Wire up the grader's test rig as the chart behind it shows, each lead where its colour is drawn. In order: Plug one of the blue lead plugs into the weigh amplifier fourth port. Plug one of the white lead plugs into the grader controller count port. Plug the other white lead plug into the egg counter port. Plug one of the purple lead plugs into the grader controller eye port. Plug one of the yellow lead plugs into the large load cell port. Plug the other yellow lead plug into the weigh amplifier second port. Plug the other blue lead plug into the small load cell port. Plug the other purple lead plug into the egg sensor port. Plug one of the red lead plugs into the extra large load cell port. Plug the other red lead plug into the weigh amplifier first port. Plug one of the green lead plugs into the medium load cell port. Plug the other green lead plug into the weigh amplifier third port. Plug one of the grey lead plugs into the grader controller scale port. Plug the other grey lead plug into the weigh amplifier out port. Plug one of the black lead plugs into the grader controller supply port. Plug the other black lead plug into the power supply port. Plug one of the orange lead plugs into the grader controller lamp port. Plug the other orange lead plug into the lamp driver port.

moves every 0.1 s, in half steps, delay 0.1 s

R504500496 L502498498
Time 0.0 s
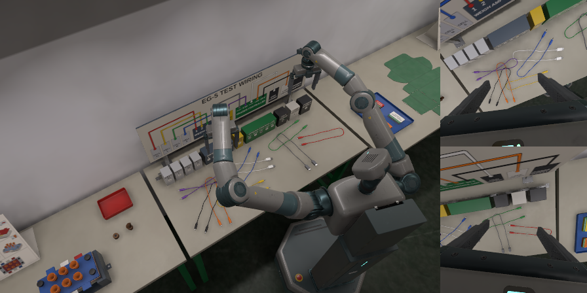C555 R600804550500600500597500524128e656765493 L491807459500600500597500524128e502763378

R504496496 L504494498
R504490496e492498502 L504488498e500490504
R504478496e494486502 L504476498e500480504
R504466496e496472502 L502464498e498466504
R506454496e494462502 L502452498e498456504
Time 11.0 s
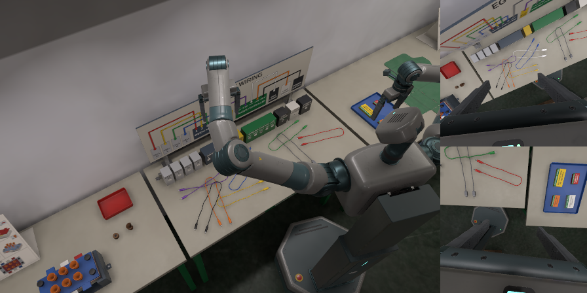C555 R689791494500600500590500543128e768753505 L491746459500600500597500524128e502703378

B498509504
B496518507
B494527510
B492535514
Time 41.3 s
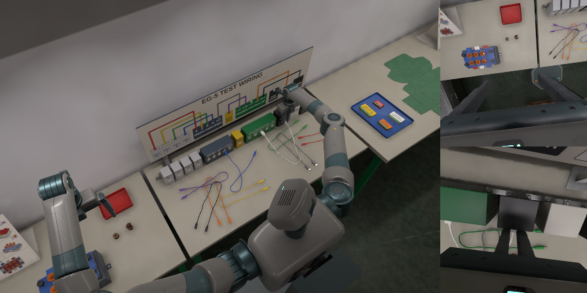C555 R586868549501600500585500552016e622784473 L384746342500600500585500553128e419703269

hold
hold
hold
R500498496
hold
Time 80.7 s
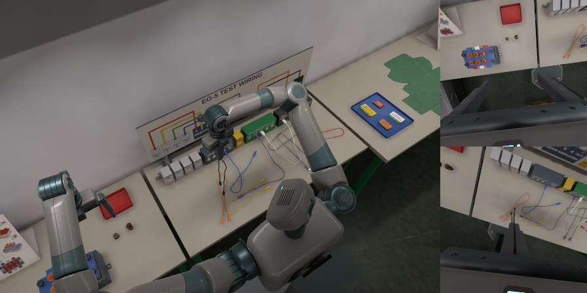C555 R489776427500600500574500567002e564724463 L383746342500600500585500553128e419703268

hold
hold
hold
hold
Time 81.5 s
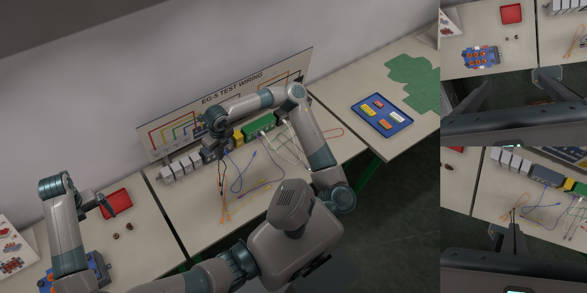C555 R489776427500600500574500567002e564724463 L383746342500600500585500553128e419703268

hold
hold
hold
hold
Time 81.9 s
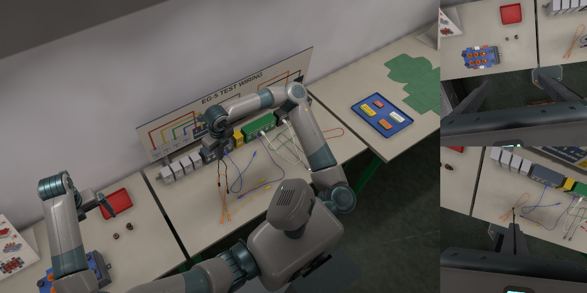C555 R489776427500600500574500567002e564724463 L383746342500600500585500553128e419703268

hold
hold
hold
hold
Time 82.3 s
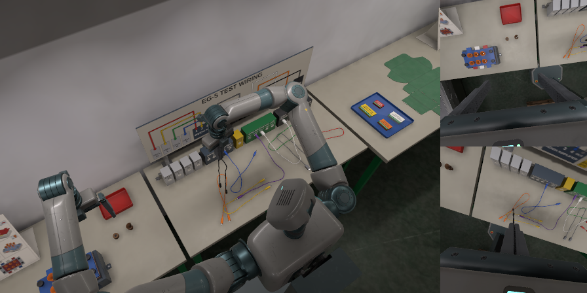C555 R489776427500600500574500567002e564724463 L383746342500600500585500553128e419703268

hold
hold
hold
hold
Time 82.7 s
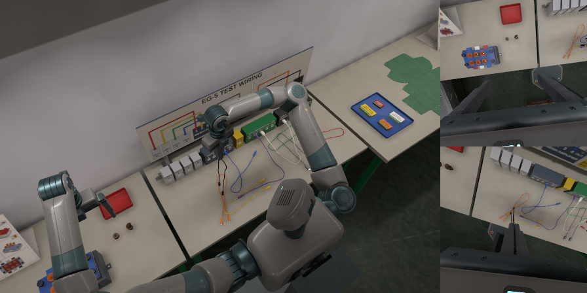C555 R489776427500600500574500567002e564724463 L383746342500600500585500553128e419703268

hold
hold
hold
hold
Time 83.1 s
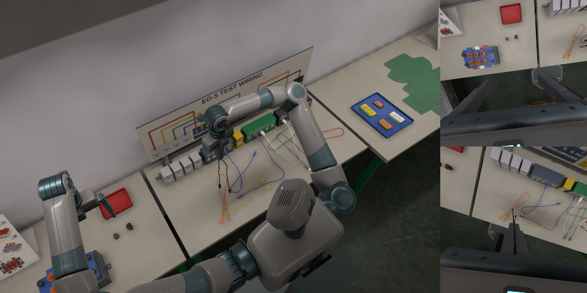C555 R489776427500600500574500567002e564724463 L383746342500600500585500553128e419703268

hold
hold
R490508480500490500500
R475518457500476500500
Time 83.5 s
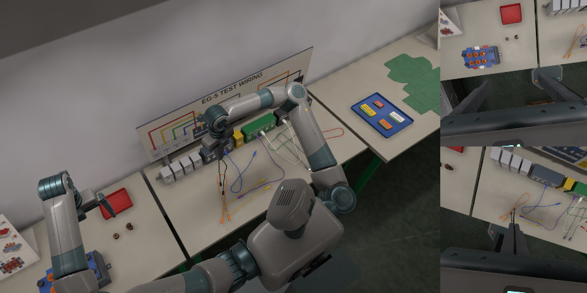C555 R489776427500600500574500568002e564724463 L383746342500600500585500553128e419703268

R458530429500460500500
R444538409500448500500
R436544396500442500500
R433546390500438502500
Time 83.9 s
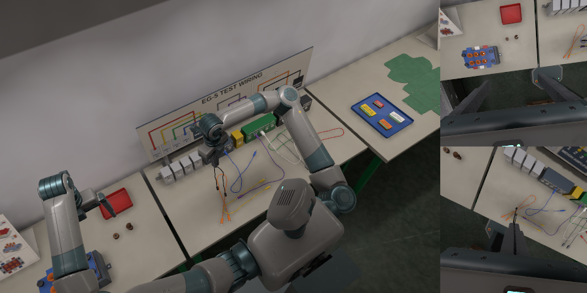C555 R481781416501600500557499582002e550728458 L383746342500600500585500553128e419703268

R433548390498438502500
R432548392498438502500e399532440
R432552402498436502500
R434558420500438502500
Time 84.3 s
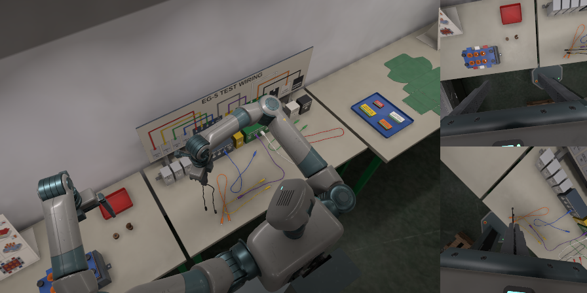C555 R469790398501600500525500597002e534733449 L383746342500600500585500553128e419703268

R449562473500452502500
R465564531500470502500
R484562578
R494562600
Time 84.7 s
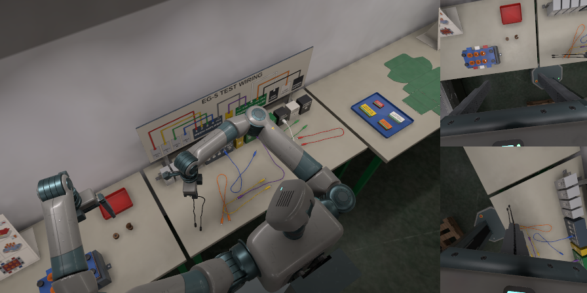C555 R460800394500600500499500600002e528742447 L383747342500600500585500553128e419703268

R497566608
R497570608
R497576608
R497580608e531550533
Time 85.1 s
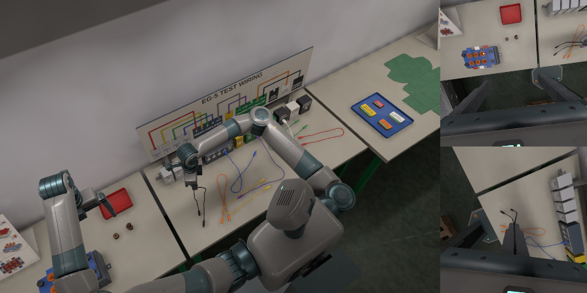C555 R459811412500600499498501600002e534751455 L384746342500600500585500553128e419703268

R497584608
R498588604
R500592598
R500596590
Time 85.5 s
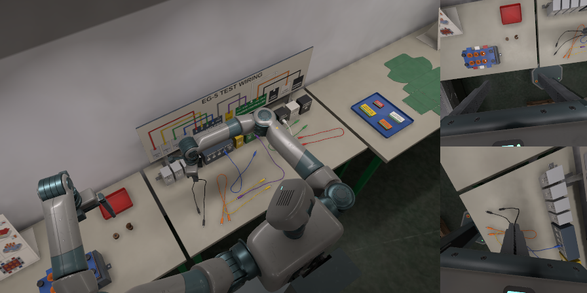C555 R458826430500600499498501600002e539760459 L383746342500600500585500553128e419703268

R500602580
R498604572
R499604564e504562500
R501602556e498558496
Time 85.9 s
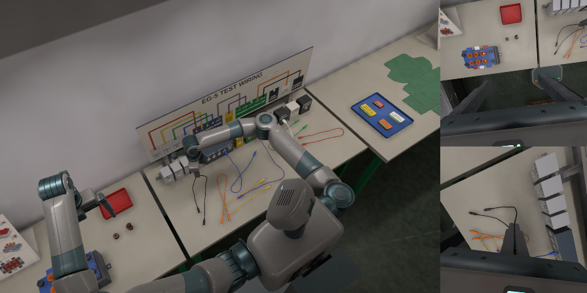C555 R458843443500600499498501600002e541770461 L383746342500600500585500553128e419703268

R501596548e498554494
R501590538e496550492
R501584532e492550490
R501580526
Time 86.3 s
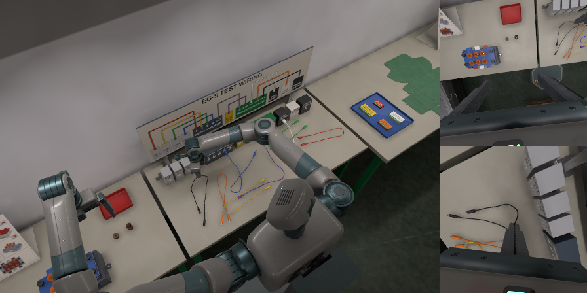C555 R458859451500600500498500600002e541779460 L384746342500600500585500553128e419703268

R501574524
R502570520
R502564518
R502556514
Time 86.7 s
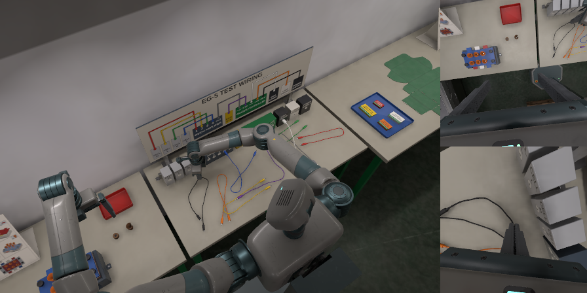C555 R457871455500600500498500600002e541786458 L383746342500600500585500553128e419703268

R502536510
R502518504502500500514
hold
R504500500
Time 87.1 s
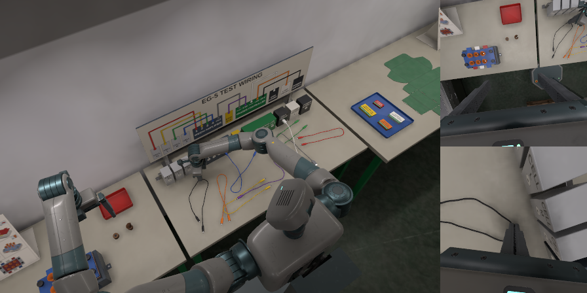C555 R457878457500600500498500600016e540789457 L383746342500600500585500553128e419703268

hold
hold
hold
R502474498500502500500
R502448498500510500504
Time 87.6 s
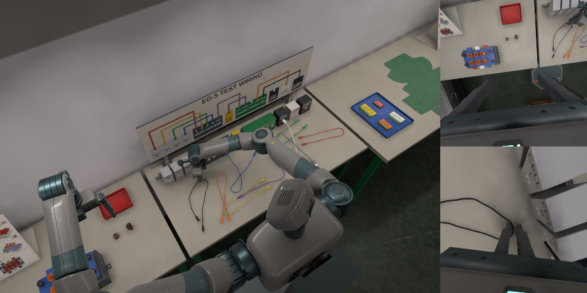C555 R457877457500600500498500600016e540789457 L383746342500600500585500553128e419703268

R504414494500538500500e502450512
R510396488500568500505e508442516
R525406465500592500500e518448520
R539430441500602500505e529466523
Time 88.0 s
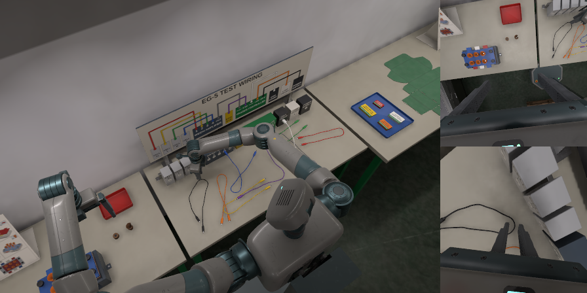C555 R458863455500600501528499596025e542781460 L383746342500600500585500553128e419703268

R554458417498604500500e533484523
R562474405498604500500e536496521
R568484396498602500504e530500517
R571486392500604500500e522510511
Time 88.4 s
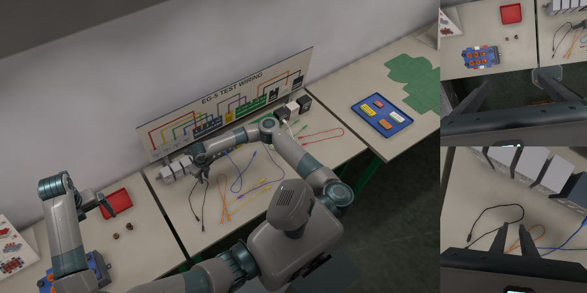C555 R467857441500600501577500564034e548778464 L384746342500600500585500553128e419703268

R571488388498604500504e520538504
R571490388498606500500e514552498
R571490388498606500505e508554494
R571488390498606500500e498542490
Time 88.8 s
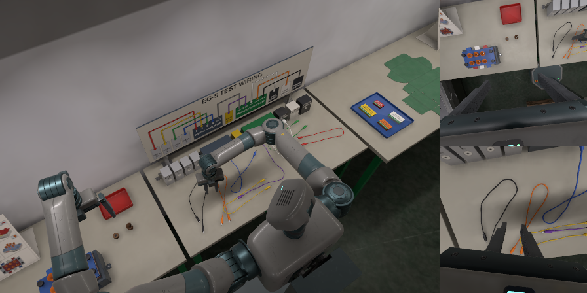C555 R478856422500600501599500510043e552784465 L384746342500600500585500553128e419703268

R569488394498602500500e496538490
R560490407498588500500e490530488
R548492429498568498500
R529496457498540498500
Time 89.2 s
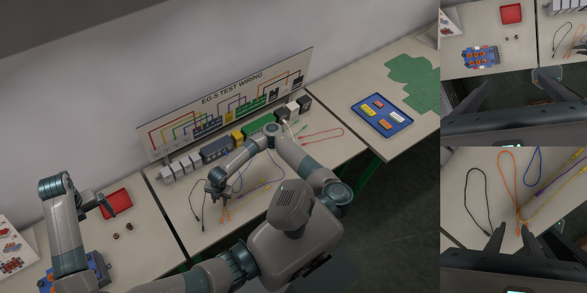C555 R488854407500600500592501460043e551789463 L384746342500600500585500553128e419703268

hold
R506498494500506500500
R504498498500502500500
hold
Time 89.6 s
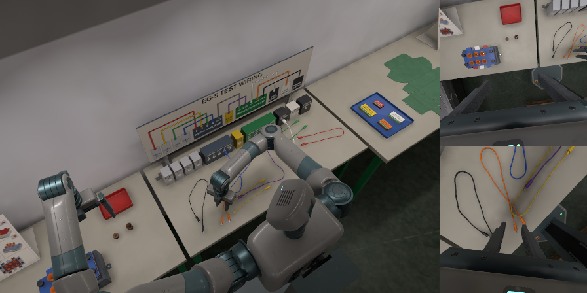C555 R489854404500600500588500452043e550790463 L383746342500600500585500553128e419703268

hold
hold
B500505500
B501516500
B501531500
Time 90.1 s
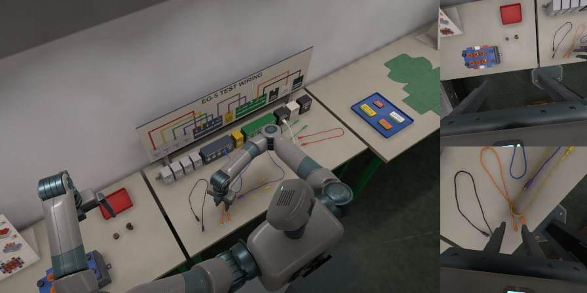C555 R488854403500600500588500452043e548790461 L383746342500600500585500553128e417703267

B501541500
B501544500
B501539501
B501528500
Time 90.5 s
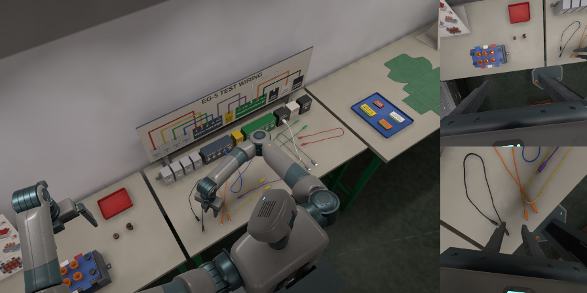C555 R471854393501600500588499452043e533790453 L364747331501600500585499553128e402703258

hold
hold
hold
hold
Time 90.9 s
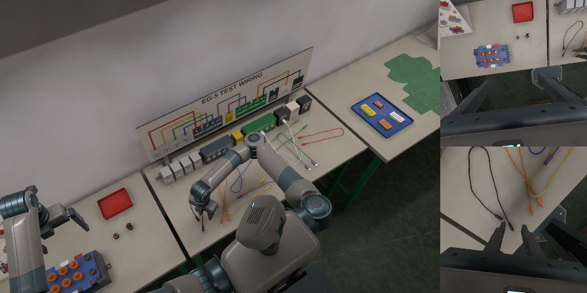C555 R471854394500600500588500452043e532790452 L365745332500600500585500553128e400702257

hold
hold
hold
hold
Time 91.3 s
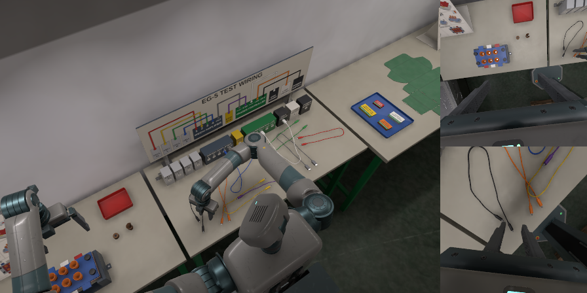C555 R469854392501600500588499452043e530790451 L363747330501600500585499553128e399703257

hold
hold
hold
hold
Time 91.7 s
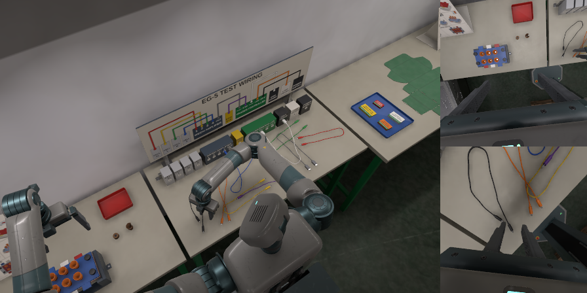C555 R470854393500600500588500452043e531790451 L364746331500600500585500553128e399703257

hold
R524500513500504500500
R549502529500508500500
R583504548500514500500
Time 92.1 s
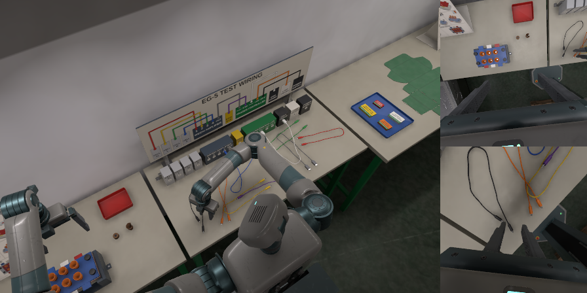C555 R472854394500600500587500451043e534791453 L363747331500600500585500553128e399703257

R607504563500518500500
R620506571500520500500
R626506573500522500500
R628506573500522500500e657494534
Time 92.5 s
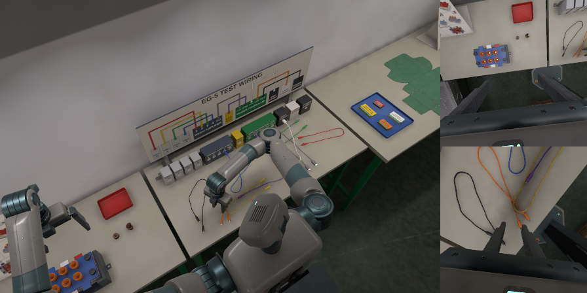C555 R490855405500600500581500442043e555792460 L364746331500600500585500553128e399703257

R628506575500522500500e663488526
R630506575500522500500e666484514
R630508575500522498500e672482506
R630508575500522498500
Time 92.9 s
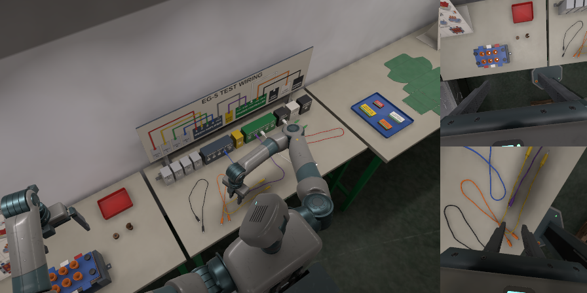C555 R511856418500600500573500432043e583790463 L364746331500600500585500553128e399703257

R628508575500522498500
R628506577500522500500
R628508575500522500500
R622518571502524500500
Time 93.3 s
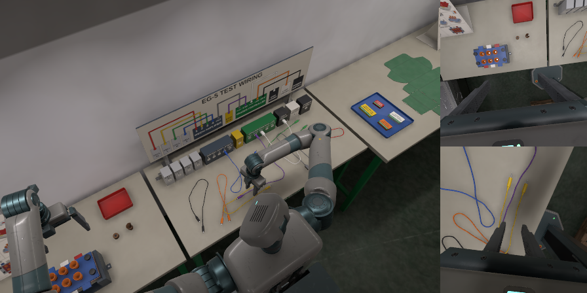C555 R532858430500600499564500423043e612786459 L364746331500600500585500553128e399703257

R613532565502524498500
R583546546502520498500
R551550529500516498500
R524538513
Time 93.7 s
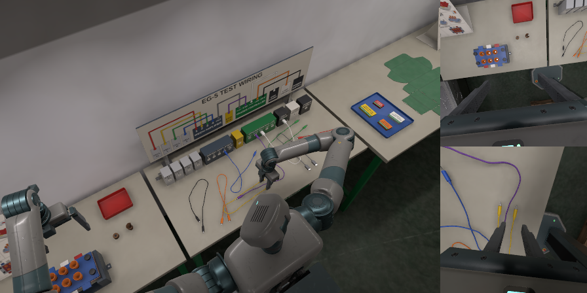C555 R547864439500600500554500416043e630785451 L364746331500600500585500553128e399703257

hold
R504508500
hold
hold
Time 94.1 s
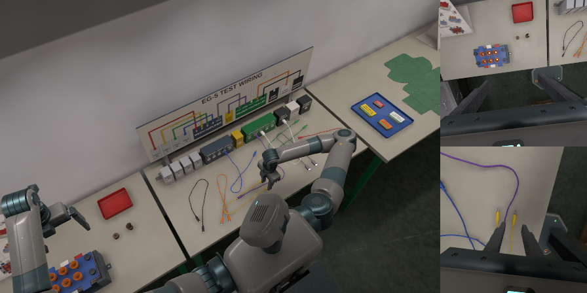C555 R548867440501600500553499415043e631786450 L364746331500600500585500553128e399703257

hold
R508516502500502502483e504496498
R514534506500502500476e508502496
R516546508
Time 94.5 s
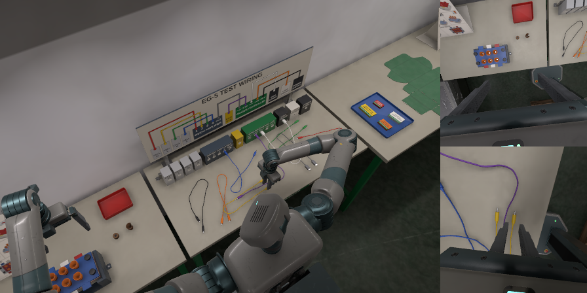C555 R549869440500600500552500415019e631786450 L364746331500600500585500553128e399703257

R514548506
R510542504
R506534500
R502522500
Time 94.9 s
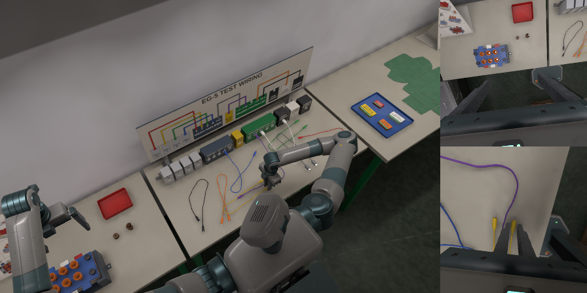C555 R550877441501600499552499414019e632789449 L364746331500600500585500553128e399703257

hold
hold
hold
hold
R502498498500500502481
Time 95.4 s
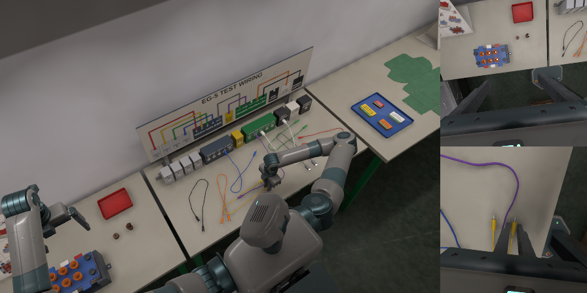C555 R550878441501600500552499414019e632790449 L364746331500600500585500553128e399703257

hold
hold
hold
R500486498
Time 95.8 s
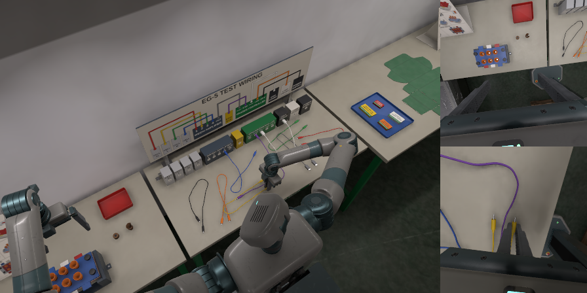C555 R550878441500600500552500414011e632789449 L364746331500600500585500553128e399703257

R500462498500498500500
R498430496500490500500
R496398494500478500500
R480382482500468500500
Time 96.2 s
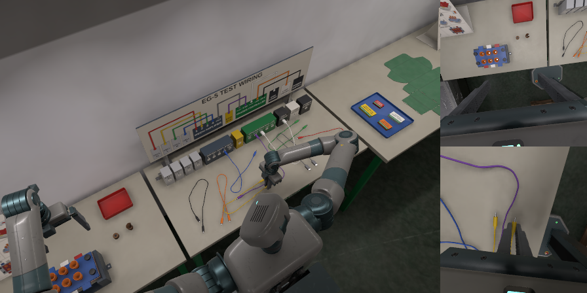C555 R550869441500600500556500417011e633786449 L364746331500600500585500553128e399703257

R457382465500464500500e451460533
R435392448500462498500e415464550
R419404436500462498500
R410414430500462498500
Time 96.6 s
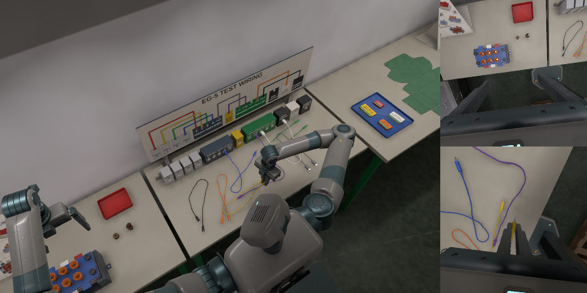C555 R541851434500600500572500430011e623780456 L364746331500600500585500553128e399703257

R404418428500462500500
R400422430500462500500
R396428434498462500500
R389436437498462500500
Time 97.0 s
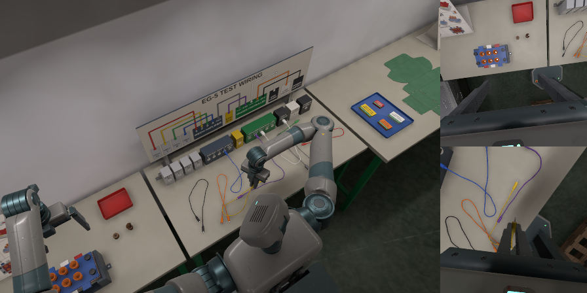C555 R524838423501600501585500448011e598775464 L364746331500600500585500553128e399703257

R381444443498462500500
R375452451500462502500
R371460459500462502500
R367470471500462502500
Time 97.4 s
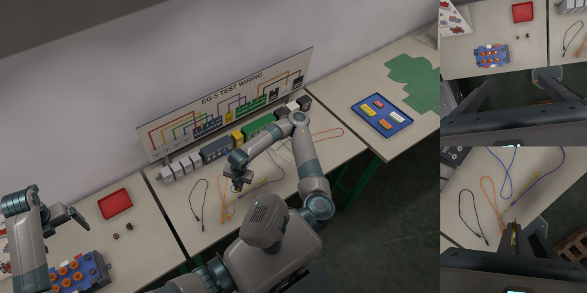C555 R503830415501600500595499467011e570770466 L364746331500600500585500553128e399703257

R364484485500460502500
R364500505500460502500
R365516525500460502500e405504476
R373530543500460502500
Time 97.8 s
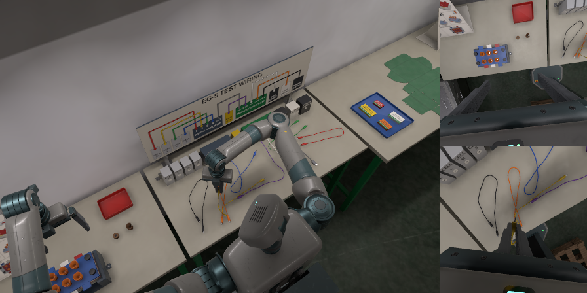C555 R481829414501600499599499490011e550770462 L364746331500600500585500553128e399703257

R379542557502460502500
R386552565502462504500
R394562572502462504500
R402572576502462504500
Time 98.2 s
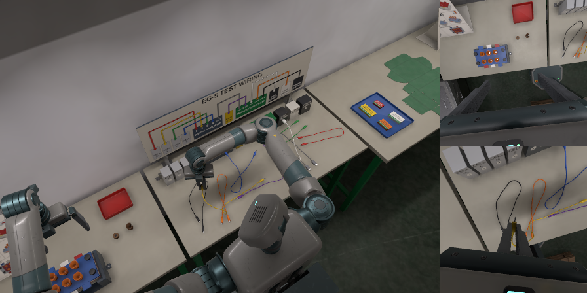C555 R461836424501600499599499512011e538773458 L364746331500600500585500553128e400703257

R408580576502462502500
R416588576502464502500
R424592576502464502500e445542465
R434594574502466502500e451538465
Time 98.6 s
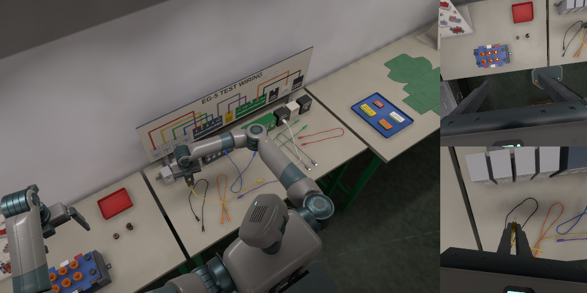C555 R446850436501600499595499533011e529780453 L364746331500600500585500553128e400703257

R444592569502468502500
R457584559502472504500
R469572549502476502500
R483552536504482502500
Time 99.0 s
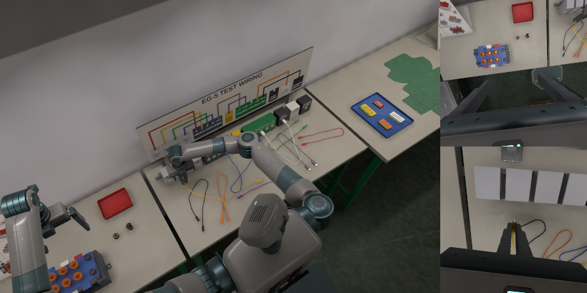C555 R437864445501600499588500548011e521786447 L364746331500600500585500553128e399703257

R494530520
R500512510502496502500
hold
hold
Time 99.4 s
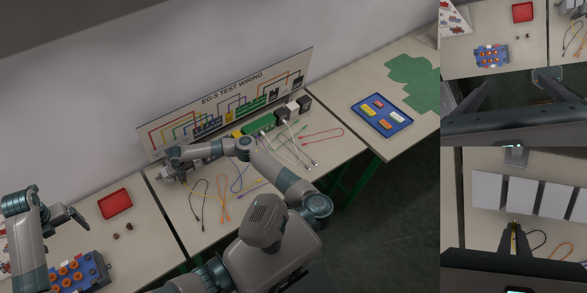C555 R436868448500600500585500552011e520788446 L364746331500600500585500553128e399703257

R504498500
R504498500
R500498506
R496498514
R494498518
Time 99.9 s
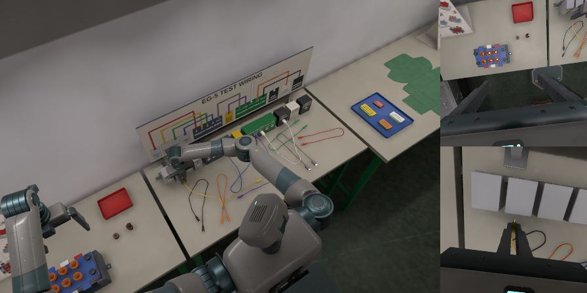C555 R435868449500600500585500552011e520788445 L364746331500600500585500553128e399703257

R492498520
R492498518
R492496518
R494496516
